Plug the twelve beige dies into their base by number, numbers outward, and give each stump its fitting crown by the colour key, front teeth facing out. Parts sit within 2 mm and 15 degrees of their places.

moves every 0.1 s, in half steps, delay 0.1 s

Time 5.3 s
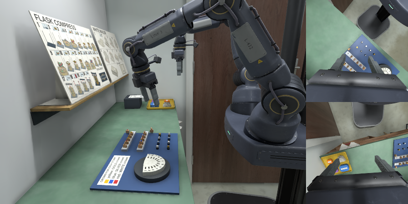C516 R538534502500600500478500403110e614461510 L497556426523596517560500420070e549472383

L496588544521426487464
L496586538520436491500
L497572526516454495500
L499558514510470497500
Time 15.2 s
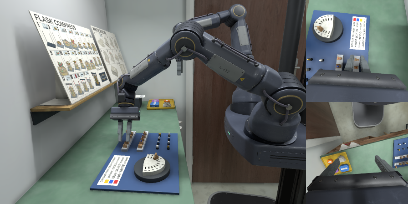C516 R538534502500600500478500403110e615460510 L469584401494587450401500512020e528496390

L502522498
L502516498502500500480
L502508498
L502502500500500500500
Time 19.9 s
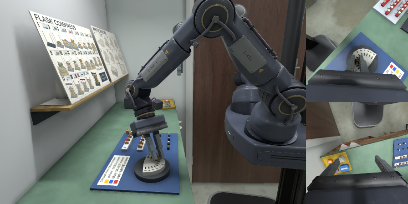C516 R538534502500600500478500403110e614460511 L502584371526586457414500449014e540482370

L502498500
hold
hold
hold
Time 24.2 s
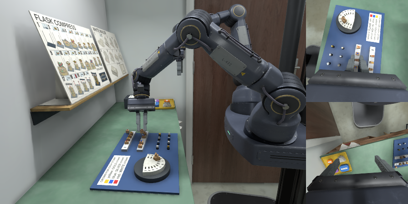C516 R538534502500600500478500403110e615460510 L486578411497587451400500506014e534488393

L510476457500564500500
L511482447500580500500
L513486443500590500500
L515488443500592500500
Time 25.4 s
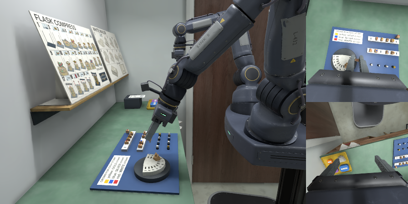C516 R538534502500600500478500403110e614460511 L494572383451587507513499599014e571467352

L507502482500532500500
L509504483500530500500
L509506485500530500500e511530443
L509512485500528500500e507554417
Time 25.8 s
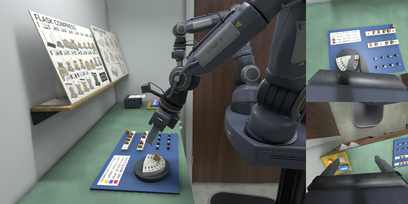C516 R538534502500600500478500403110e614460511 L495573380454587518535499593014e575469344

L507520484500524500500e505572404
L503526490500514502500e496564428
L502530496e488546459
L502528502e483524485
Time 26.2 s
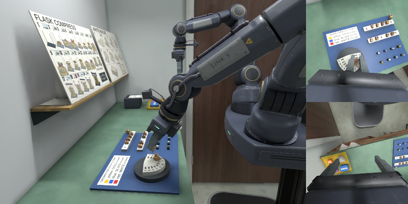C516 R538534502500600500478500403110e614460511 L496578377456587525548499587014e575482327

L502522502e486512497
L502512502
hold
hold
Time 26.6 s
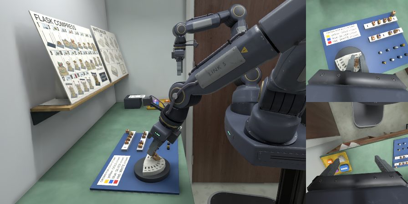C516 R538534502500600500478500403110e614461510 L496582377456587525548500588014e573485325

hold
L504498500498498500500
L504500498498496498500
L504504498
L502506498
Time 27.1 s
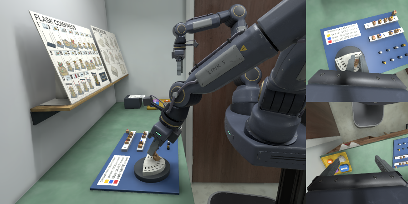C516 R538534502500600500478500403110e614461510 L496582377457587523547500588014e573484326

L502504500
L502502500
L502504500
L502506502
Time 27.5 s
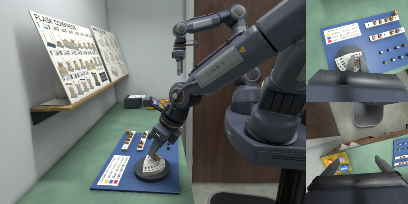C516 R538534502500600500478500403110e614461510 L496583377456587523547500588014e572485326

L502508502
L502508500
L504512498
L504518500
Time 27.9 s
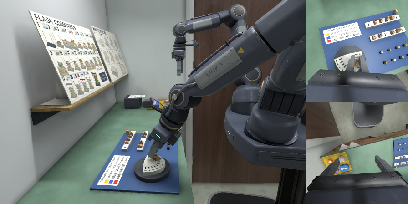C516 R538534502500600500478500403110e614461511 L496584377456587523547500588014e571485326

L502516500
hold
hold
L502506500500500498510
L502500500500500498506
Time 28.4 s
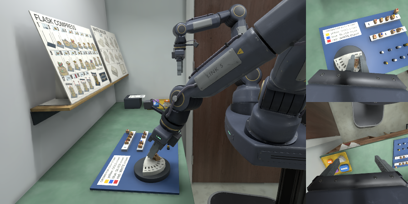C516 R538534502500600500478500403110e614461510 L496584377456587523547501588014e571485326

L502498500
hold
hold
hold
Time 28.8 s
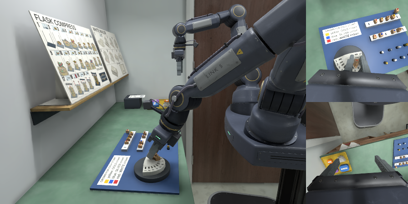C516 R538534502500600500478500403110e614461510 L496584377456587523547500588020e571485326

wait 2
L502490500
L502482500
L502472500
L500468502500498500500
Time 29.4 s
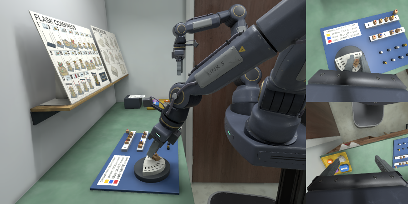C516 R538534502500600500478500403110e614461510 L496582377457587523547500588020e572484326

L495468512500490500500
L489472525500478500500
L480482539500464500500
L475490550500452500500
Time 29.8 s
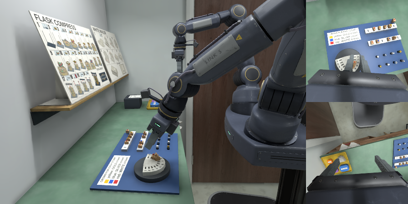C516 R538534502500600500478500403110e614461510 L494576380454587518537500593020e573480331

L467492560500442500500e427500552
L464494568500432500500e407522551
L460498576500424502500
L457500583500418502500
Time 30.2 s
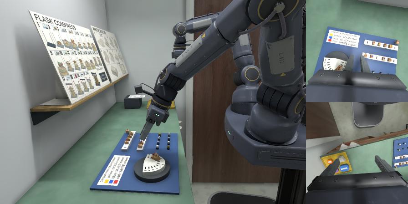C516 R538534502500600500478500403110e614461510 L487575393451587497494500600020e558479342

L455502589500414502500
L457504593500412500500
L459504590498412500500e412568637
L461506586498416502500e432574636
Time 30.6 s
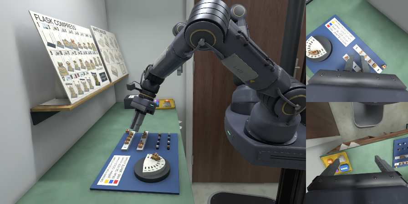C516 R538534502500600500478500403110e614460510 L477576412462587469436500577020e535489364

L464508580498422502500e451576633
L468510574500430502500e467576624
L470512566500438502500e479580617
L477518551500450502500
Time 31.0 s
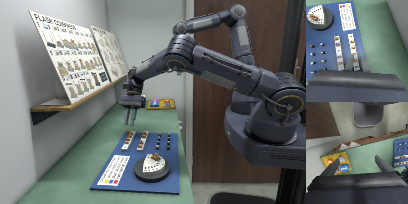C516 R538534502500600500478500403110e615460510 L470579429484587453406501533020e524505392

L482524537500464502500
L489526519500480502500
L496524504
L500518498
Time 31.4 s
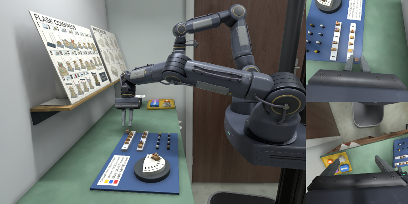C516 R538534502500600500478500403110e615460510 L466584436495586450401501510020e523519409

hold
L500502498
hold
hold
hold
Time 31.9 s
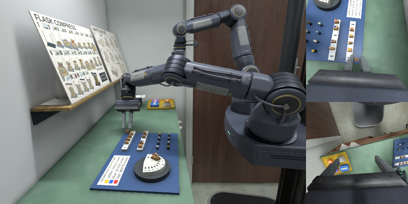C516 R538534502500600500478500403110e615460511 L466586436495587450401500511020e522520409

L502506496
L502512496500498500500
L502514496
L502510498
hold
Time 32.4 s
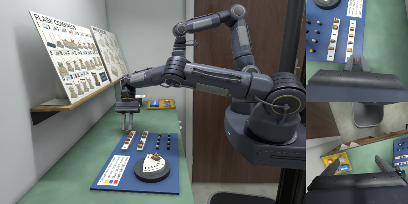C516 R538534502500600500478500403110e615460510 L466588435495586450400500510020e522521409

hold
L502500500500500500480
hold
hold
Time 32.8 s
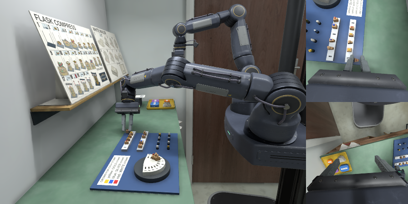C516 R538534502500600500478500403110e615460510 L466589435495586450400500510020e522522409

hold
hold
L502498498
L502496498
L502486498
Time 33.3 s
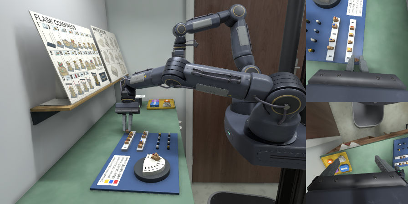C516 R538534502500600500478500403110e615460510 L466589435495586450400500510014e522522409

L502474498
L502458498
L504446496
L509452485
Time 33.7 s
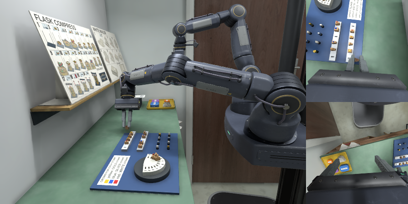C516 R538534502500600500478500403110e615460510 L466583435495586450400500510014e523519409

L518464471500498500500
L529472446500494500500
L540474426500492500500e501450412
L551480409500490500500
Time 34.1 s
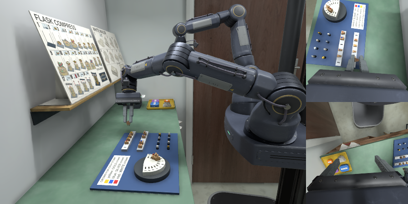C516 R538534502500600500478500403110e615460510 L470575427496586450400500507014e523510401

L556486399500488498500
L558490395500488498500
L558490395502488500500
L558492397502488500500e537458410
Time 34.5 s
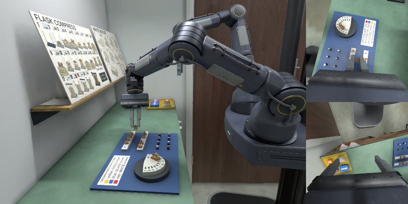C516 R538534502500600500478500403110e615460510 L482573406500586450400500500014e527498380

L556494397500488498500e541464416
L558496397500490498500e548464423
L556498399500490500500
L553500405500490500500
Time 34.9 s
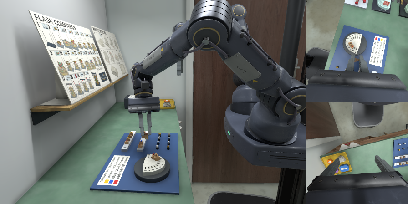C516 R538534502500600500478500403110e614460511 L494572385504587450400500492014e536489362

L544506421500490498500
L533514442
L520520465498496500500
L509526485
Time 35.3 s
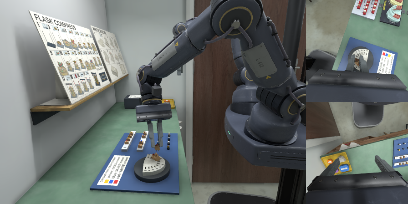C516 R538534502500600500478500403110e614460510 L501574370507587451401500487014e545484352

L506532496500500500500
L502528500
L502520500
L500512502
